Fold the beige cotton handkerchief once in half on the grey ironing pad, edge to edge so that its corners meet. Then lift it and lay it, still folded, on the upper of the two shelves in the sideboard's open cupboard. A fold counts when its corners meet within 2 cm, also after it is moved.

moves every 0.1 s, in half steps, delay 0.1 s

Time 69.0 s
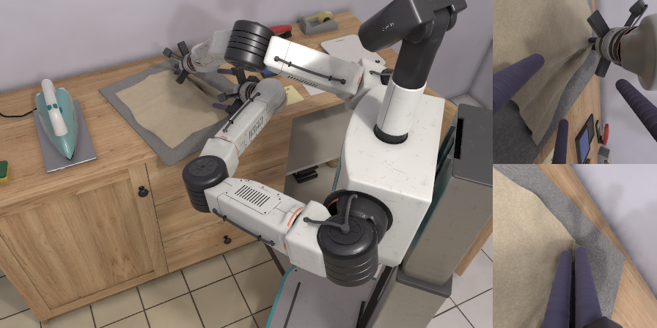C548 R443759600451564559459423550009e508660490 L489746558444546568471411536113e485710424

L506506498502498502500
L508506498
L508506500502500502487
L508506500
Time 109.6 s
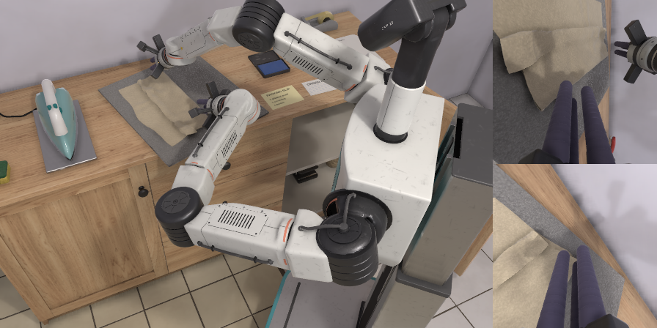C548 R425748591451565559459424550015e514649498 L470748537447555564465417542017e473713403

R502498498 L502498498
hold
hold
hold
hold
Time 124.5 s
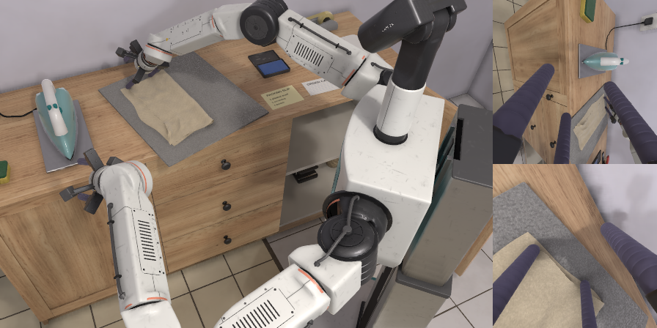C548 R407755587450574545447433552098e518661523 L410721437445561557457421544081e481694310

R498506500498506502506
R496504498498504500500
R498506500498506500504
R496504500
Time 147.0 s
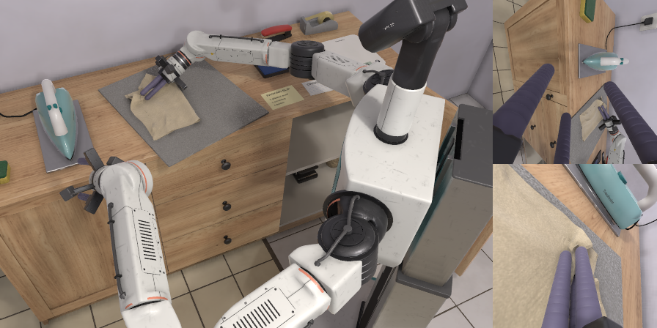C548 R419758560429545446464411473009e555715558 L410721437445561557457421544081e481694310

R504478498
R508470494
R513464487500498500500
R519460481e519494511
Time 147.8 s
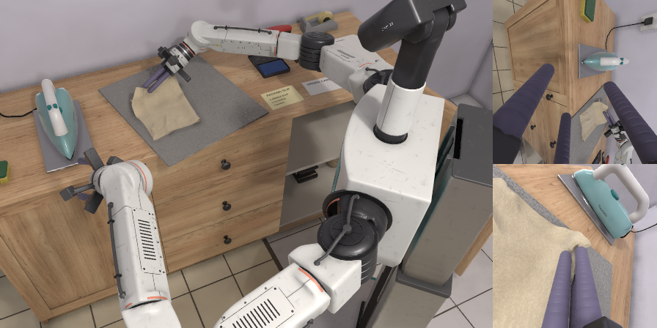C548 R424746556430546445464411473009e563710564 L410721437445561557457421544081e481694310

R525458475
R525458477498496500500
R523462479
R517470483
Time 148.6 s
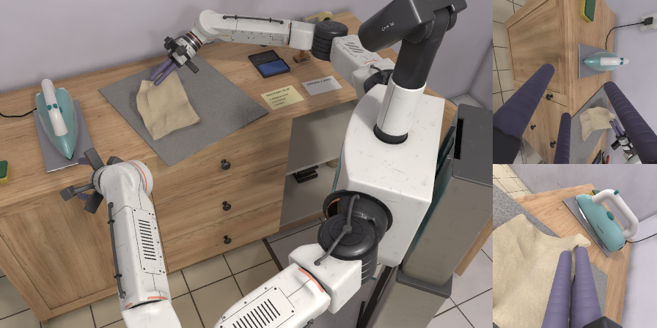C548 R431733549432545443464411472009e572705568 L410721437445561557457421544081e481694310

hold
R502496498
hold
hold
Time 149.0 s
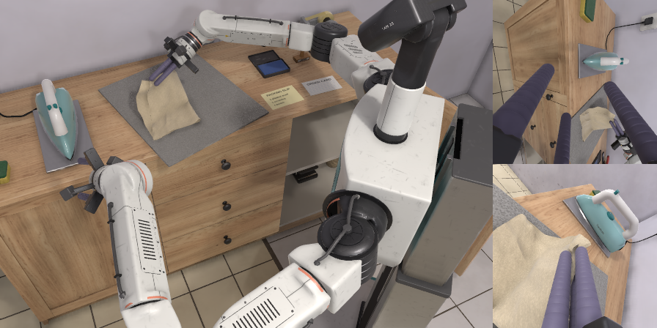C548 R431733548432545442464411472009e572706568 L410721437445561557457421544081e481694310

hold
hold
hold
hold
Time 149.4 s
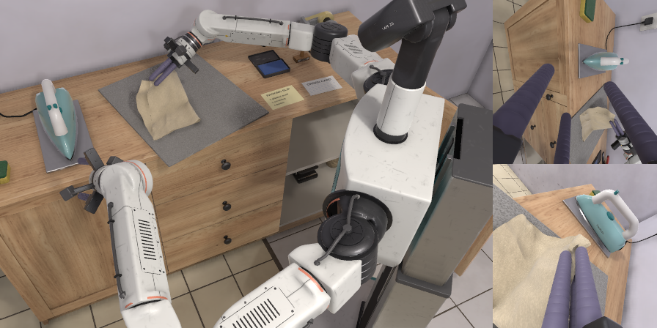C548 R431733548432545443464411472009e572706568 L410721437445561557457421544081e481694310

hold
hold
R512480489
R521462481500498500500
R527450475
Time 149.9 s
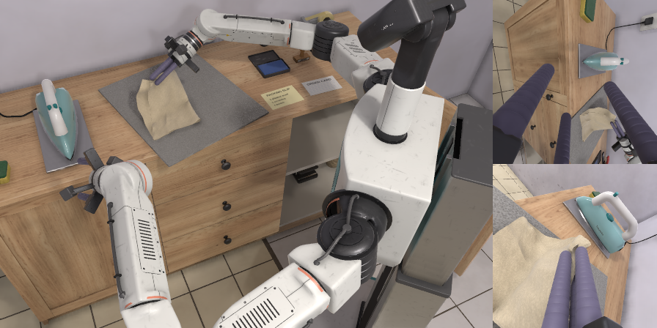C548 R432731547432545442465411472009e573705568 L410721438445561557457421544081e481694310

R529446473498496500500
R531444471
R531446471498496500500
R531444471e516486505
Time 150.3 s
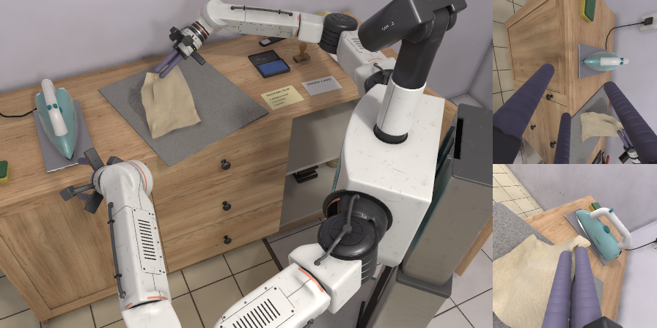C548 R439719541433544441465410472009e579700570 L410721437445561557457421544081e481694310

R531446471498496500500e512492503
R535448472498496500500
R539450474498496500500
R551456478498496500500
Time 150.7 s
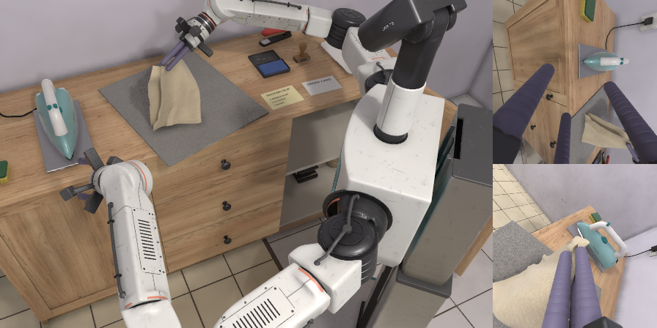C548 R446708535434544439466410473009e584696572 L410721437445561557457421544081e481694310

R561466479498494500500
R571476483498494498500
R578484488498494496500
R582490490498492496500
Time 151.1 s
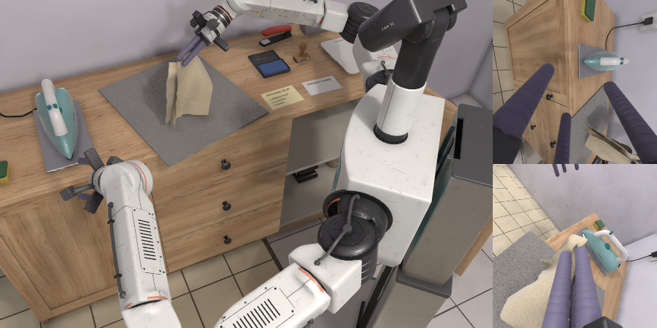C548 R457702531436543436466410473009e595692573 L410721437445561557457421544081e481694310

R582494492498492498500
R580496492498494498500
R580496492498494496500
R582496492498492496500
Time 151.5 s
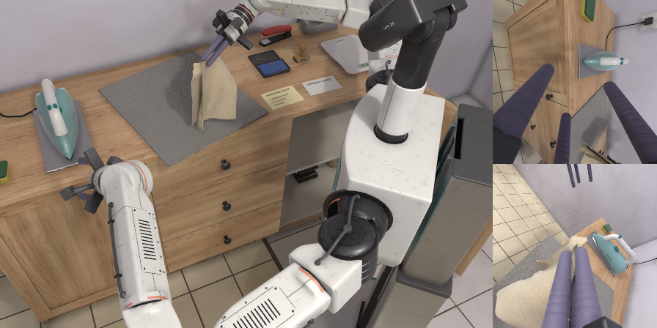C548 R477700529440544433465410472009e611688572 L410721437445561557457421544081e481694310

R582496494498492496500
R582496494498494498500
R582496492498494498500
R582496492498492496500e559478475
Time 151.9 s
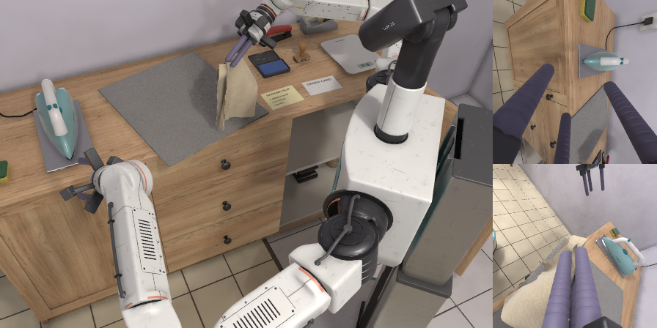C548 R495700528444544430465411473009e627685568 L410721438445561557457421544081e481694310

R582496492496492496500e557474473
R580496492496494494500e561474469
R580496492496496494500
R582498492494498490500
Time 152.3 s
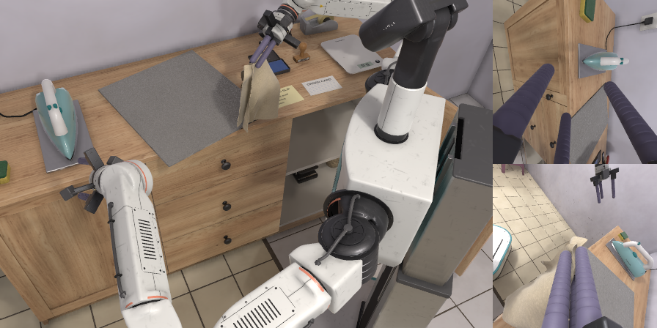C548 R513699526448544427463411473009e642679561 L410721438445561557457421544081e481694310

R582496494491500488500
R582496494491500488500
R582498494491500488500
R582498494493500488500
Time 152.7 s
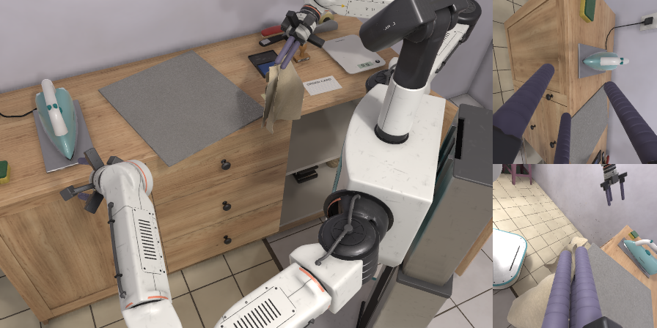C548 R529699525450543425457413478009e656675550 L411721438445561557457421544081e481694310

R582498494493500488500e548476446
R580498492491500488500
R580498492491500488500
R582498494491500488500
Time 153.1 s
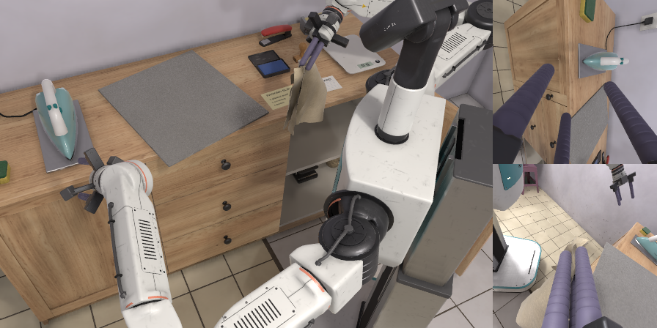C548 R548699523453543423448416485009e668670537 L411721437445561557457421544081e481694310

R578498494491500488500
R562498495494500490500
R546498498496498492500
R526498499
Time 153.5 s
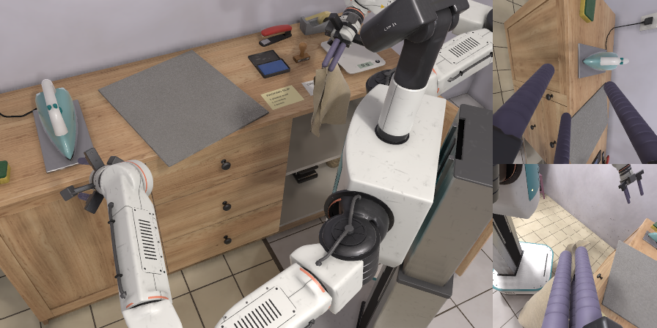C548 R563699522455542421442419490009e676667523 L411721437445561557457421544081e481694310

hold
hold
hold
hold
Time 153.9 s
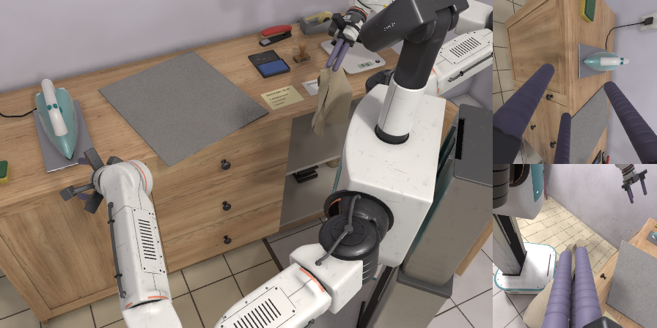C548 R565699522456542420441420490009e677666521 L410721438445561556457421544081e481694311

hold
hold
hold
hold
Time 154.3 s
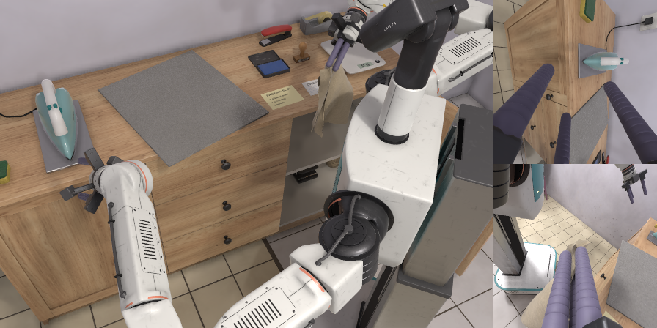C548 R565699522456542420441420490009e677666521 L410721438445561557457421544081e481694310

hold
hold
hold
hold
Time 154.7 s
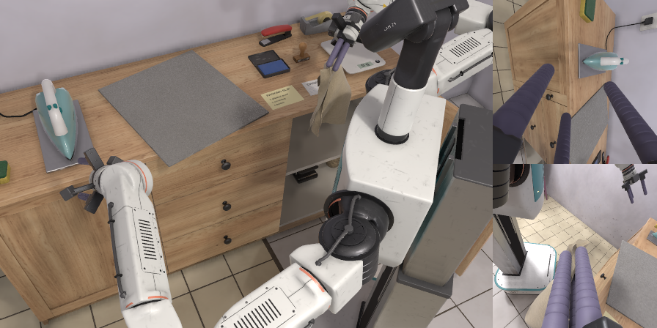C548 R565699522456542420441420490009e677666521 L410721438445561557457421544081e481694311

hold
hold
hold
hold
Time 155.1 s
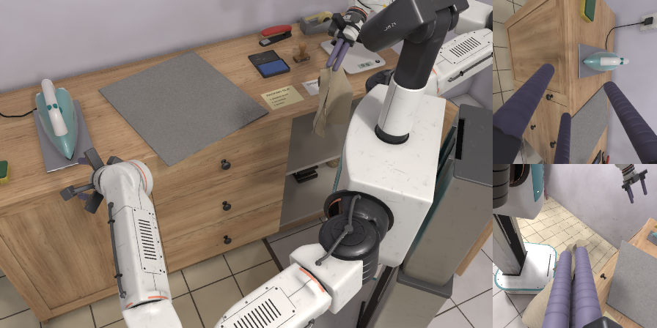C548 R565699522456542420441420490009e677666521 L410721437445561556457421544081e481694310

hold
hold
hold
hold
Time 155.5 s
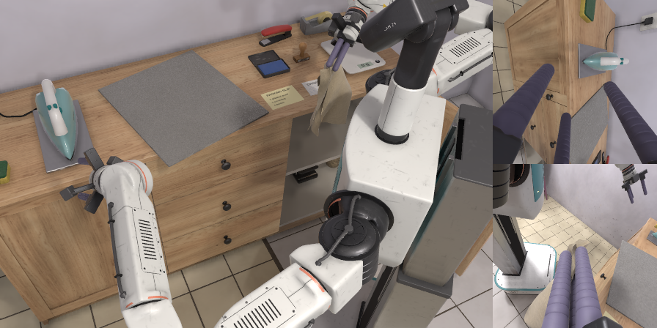C548 R565699522456542420441420490009e677666521 L410721437445561556457421544081e481694310

hold
hold
hold
hold
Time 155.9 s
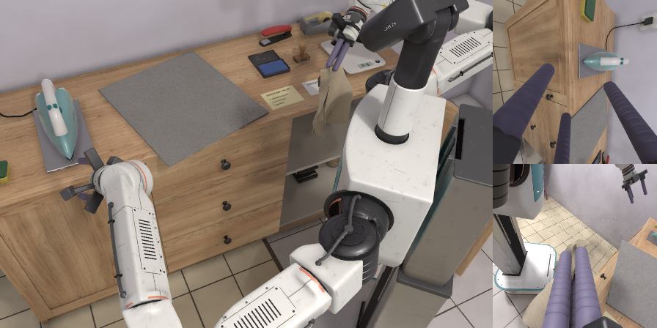C548 R565699522456542420441420490009e677666521 L410721437445561557457421544081e481694310

hold
hold
hold
hold
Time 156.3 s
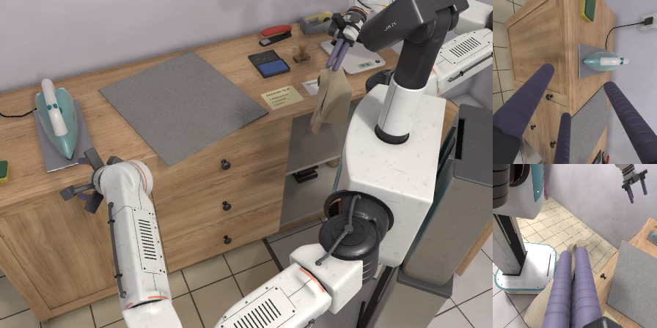C548 R565699522456542420441420490009e677666521 L410721438445561557457421544081e481694311

hold
hold
hold
hold
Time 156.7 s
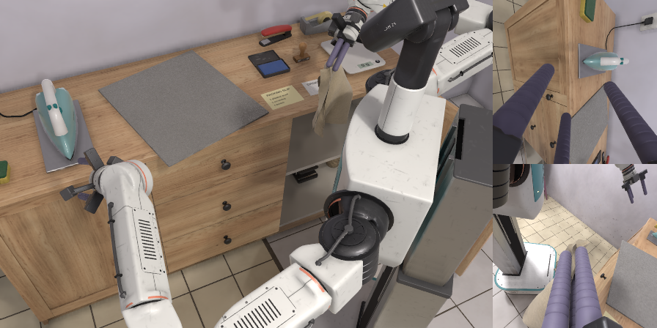C548 R565699522456542420441420490009e677666521 L410721438445561557457421544081e481694311

hold
hold
hold
hold
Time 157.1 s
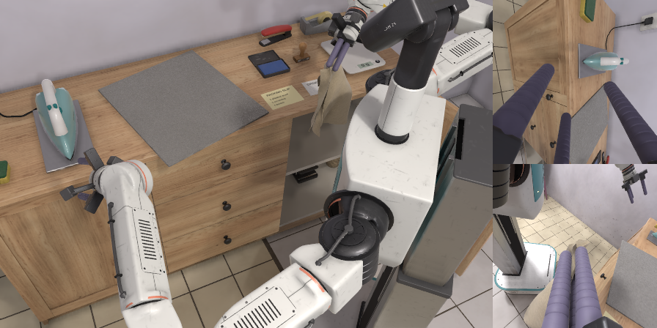C548 R565699522456542420441420490009e677666521 L410721438445561557457421544081e481694311

hold
hold
hold
hold
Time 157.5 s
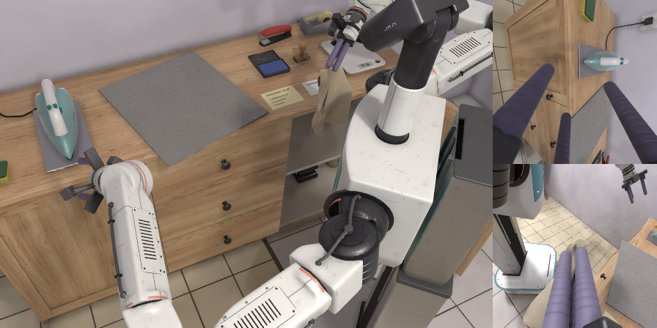C548 R565699522456542420441420490009e677666521 L410721437445561557457421544081e481694311

hold
R502502498 L502502498
R502512498e498508500 L502512498e500514502
R502524498e498524500 L502524498e498530502
R500536500e498538500 L500536498e498540502
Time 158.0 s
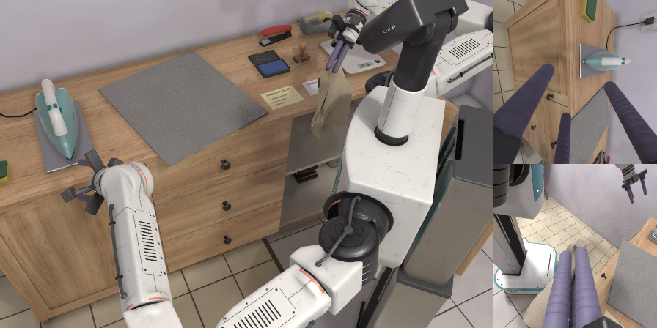C548 R565701522456542420441420490009e677666521 L411723437445561556457421544081e481695310

R500544500e500544502 L500544500e500544502
R502554498e500546502 L502552500e500548500
R502550498e500546502 L502550498e500546500
R502542498e500544502 L502544498e500544500
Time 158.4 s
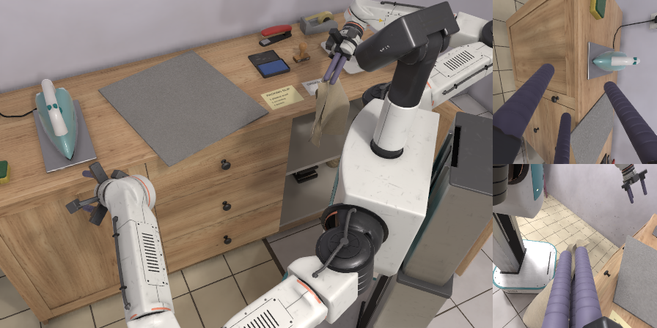C548 R565711522456542420441420490009e676676522 L410732438445561557457421544081e481705311

R502538498e500540500 L502538498e500542500
R502540498e500542500 L502538498e500542502
R502542498e500544502 L502540498e500544502
R502538498e500540502 L502536500e498540502
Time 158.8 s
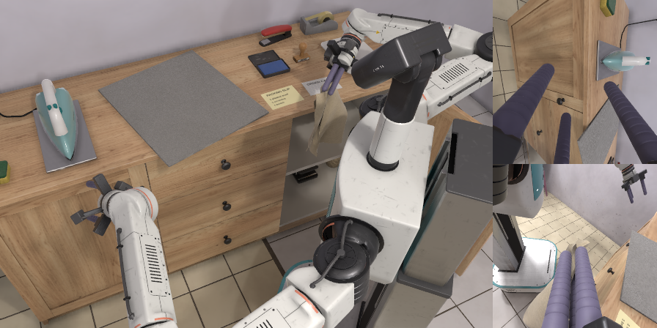C548 R565722522456542420441420490009e676685522 L410744437445561556457421544081e481715310

R502534500e500536500 L502534500e498538502
R502540500e500540500 L500538498e500540500
R502544498e500544502 L500544498e500544500
R500536498e500540502 L502538498e500540500
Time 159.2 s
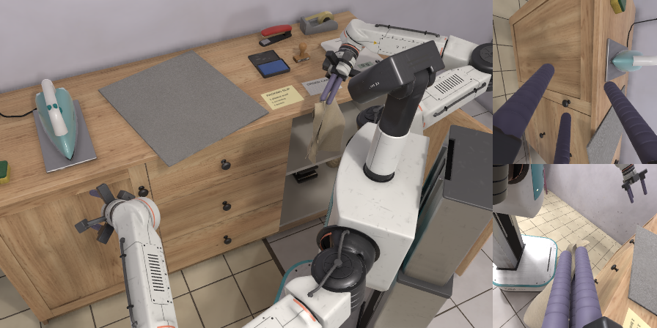C548 R565731522456542420441420490009e676694521 L410753437445561556457421544081e481724310

R500534498e500538500 L502536498e500540500
R502532498e500540500 L502530498e498540502
R502522498e500534500 L502520500e498532502
L502508500
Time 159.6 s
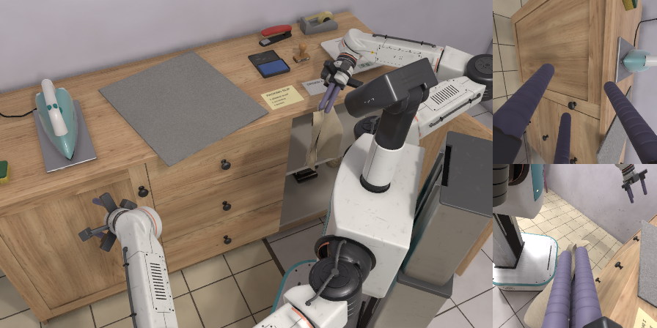C548 R565738522456542420441420490009e676704521 L411760437445561556457421544081e481733310

hold
hold
hold
L500500498
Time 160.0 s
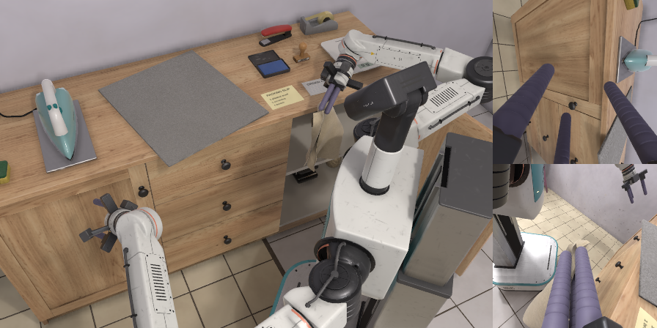C548 R565739522456542420441420490009e676705521 L411761438445561557457421544081e481734311

hold
R502504496498502496500
R502510490494506490500
R503518484487508483500
R503524480485510479500
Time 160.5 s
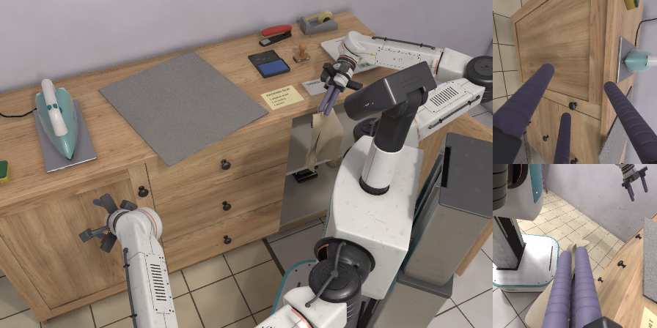C548 R565740521456541420438422493009e676704521 L411761438445561556457421544081e481734311

R503528478483512475500
R503532478483512473500
R505546478483516475500
R507562476485520477500
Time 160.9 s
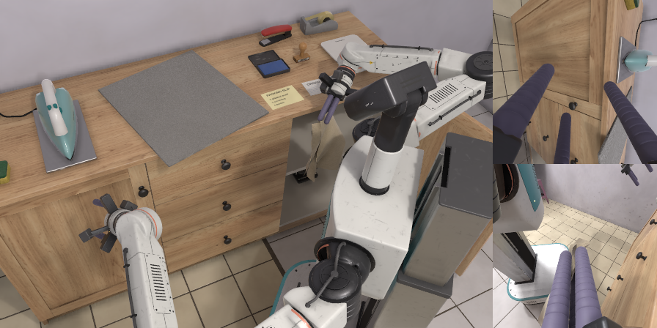C548 R565747517457539418425435509009e675699520 L411761437445561556457421544081e481734311

R507570476487522481500
R507572482489522482500
R509576486493522484500
R510580490497522488500
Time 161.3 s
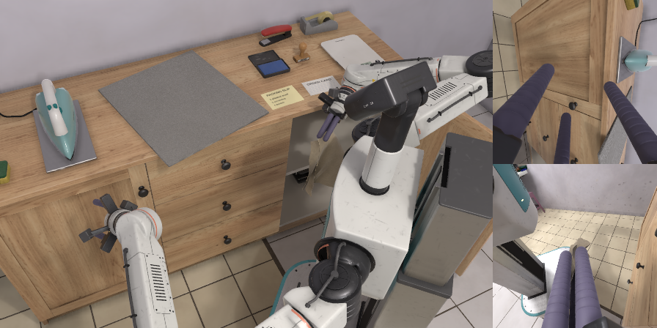C548 R567762512450536421419449529009e676697518 L411761437445561557457421544081e481734310

R510582494502520492500
R510584498506520494500
R508584504508522494500
R508584508510522496500
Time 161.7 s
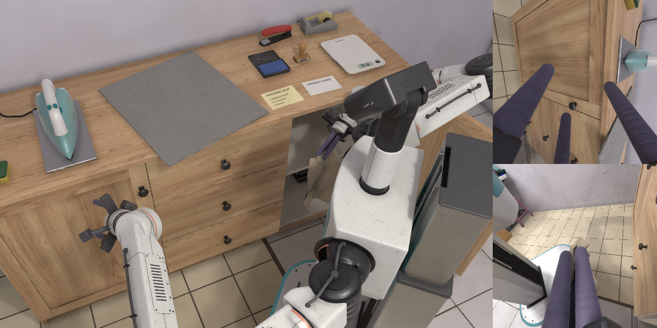C548 R568781510440539430421455542009e677699517 L411761437445561557457421544081e481734310

R507584514514520497500e504518504
R505584518518518499500e497512514
R505580524520518501500e500520510
R503576532522516501500e504528508
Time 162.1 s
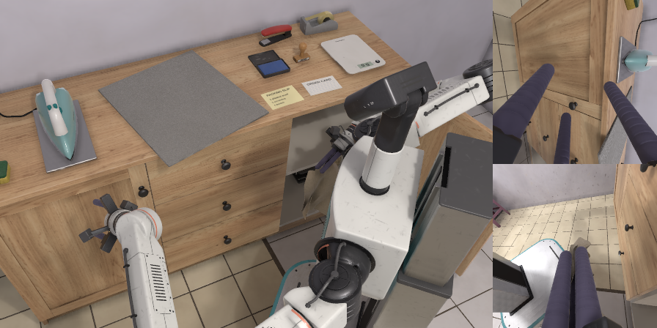C548 R569800513431545444428452550009e677703518 L411761437445561557457421544081e481735311

R500568536524514501500e501522514
R498560540524514503500e502528508
R494552546526512503500e510534498
R490544554530512503500
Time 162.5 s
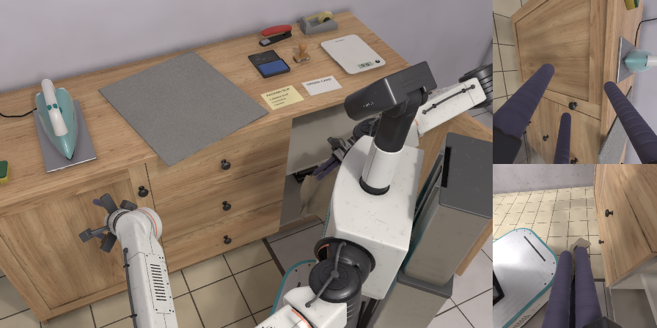C548 R569816521424552461435442549009e678710520 L410761437445561557457421544081e481735311

R489534561530510505500
R487526565530508505500
R483514565530506505500
R481504567528506505500
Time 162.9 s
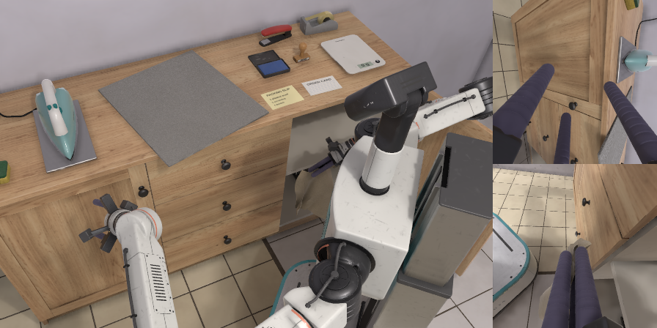C548 R567825535420556478440430539009e681720518 L411761437445561557457421544081e481735311

R481496567526504505500
R479492565526502505500
R482492555522502505500
R488492541516502503500
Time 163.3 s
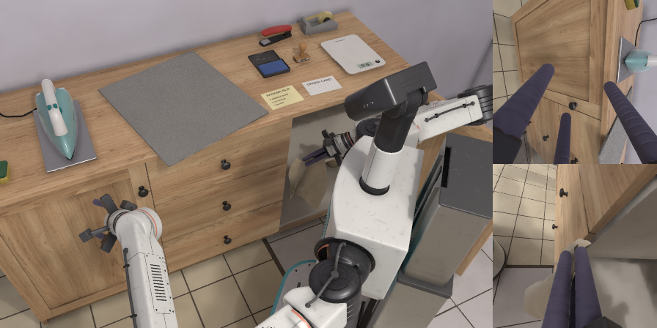C548 R562825550418556492444421525009e681726519 L410761437445561557457421544081e481735311

R493494522510502502500
hold
hold
hold
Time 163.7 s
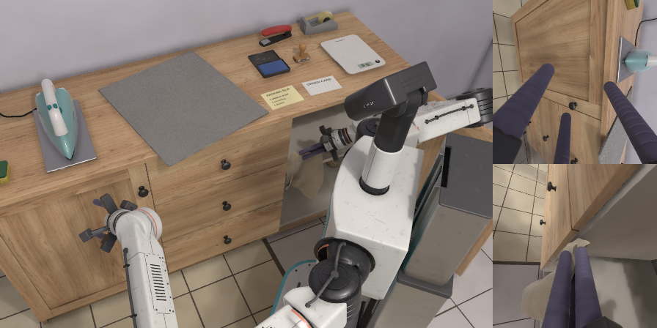C548 R560824556417555497445418519009e681729519 L411761437445561557457421544081e481735311

R502498500
hold
hold
hold
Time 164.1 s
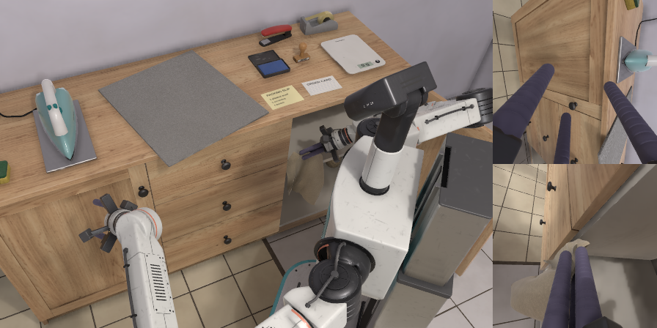C548 R560824556417555498445418519009e681728519 L411761437445561557457421544081e481735311

hold
hold
hold
hold
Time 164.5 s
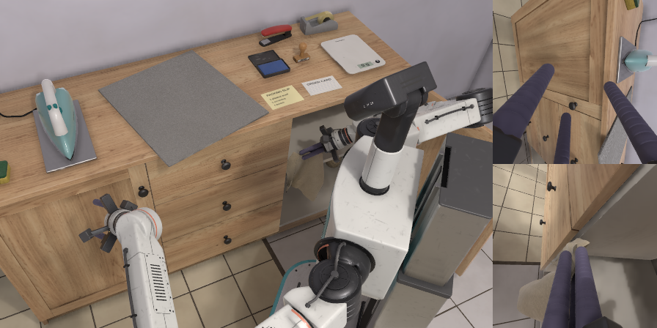C548 R560824556417555498445418519009e681729519 L411761437445561557457421544081e481735311

hold
hold
hold
hold
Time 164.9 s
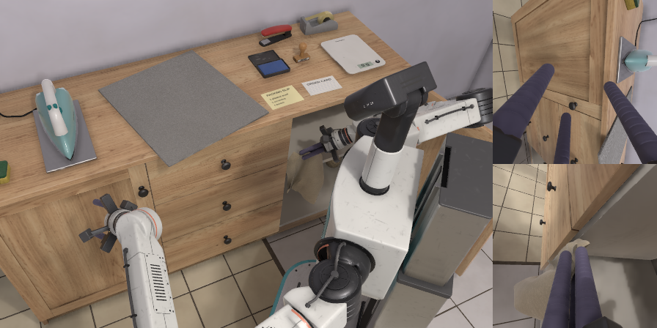C548 R560824556417555498445418519009e681729519 L411761437445561556457421544081e481735311

hold
hold
hold
hold
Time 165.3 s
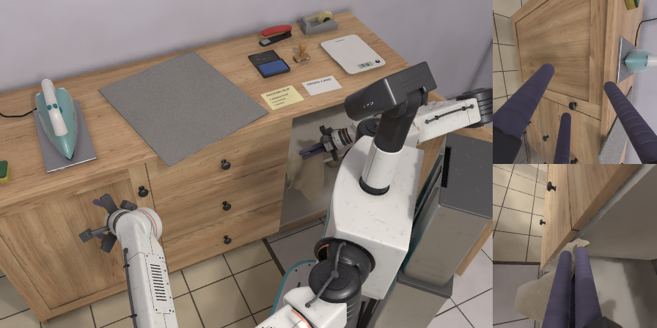C548 R560824556417555498445418519009e681729519 L411761437445561556457421544081e481735311

hold
hold
hold
hold
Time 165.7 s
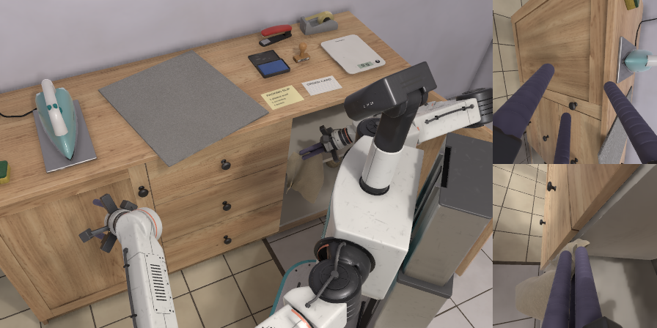C548 R560824556417555498445418519009e681729519 L411761437445561556457421544081e481735311

hold
hold
hold
hold
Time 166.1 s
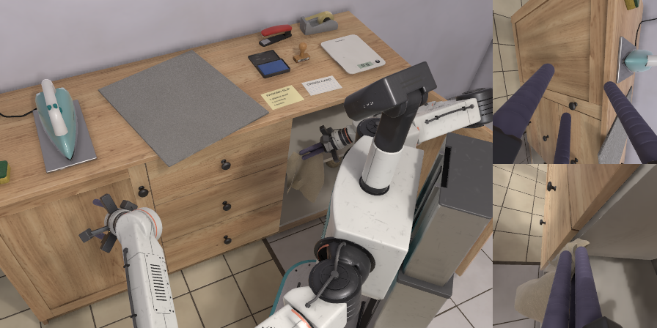C548 R560824556417555498445418519009e681729519 L411761437445561556457421544081e481735311

hold
hold
hold
hold
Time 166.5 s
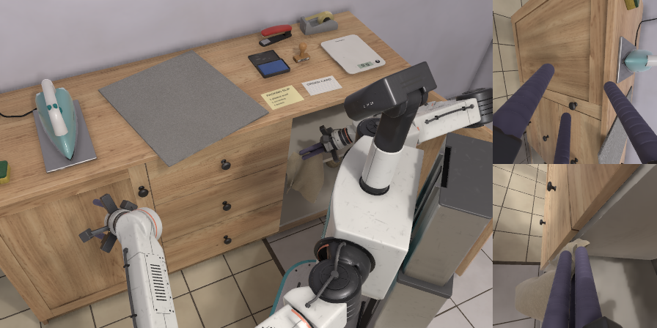C548 R560824556417555498445418519009e681729519 L411761437445561557457421544081e481735311

hold
hold
hold
R516496509500494504500
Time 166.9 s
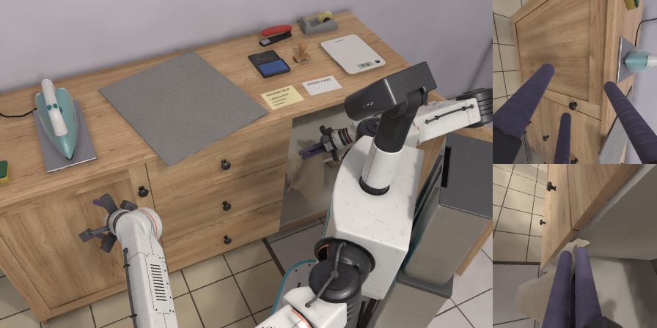C548 R560824556417555498445418519009e681729519 L411761437445561557457421544081e481735311

R535496520500490506500
R543496528500486508500e502512494
R540496534500486508500e496506508
R524498547506494506500e495508512
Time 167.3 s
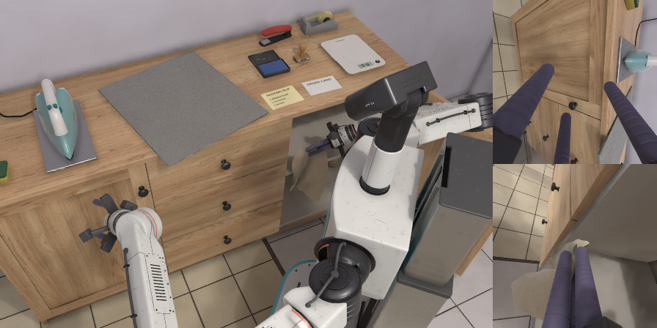C548 R568823561415551491448416514009e682731516 L411761437445561557457421544081e481734311

R510500554514504505500e494510510
R499500556518508503500
R491502556518510503500
R487504559518512503500
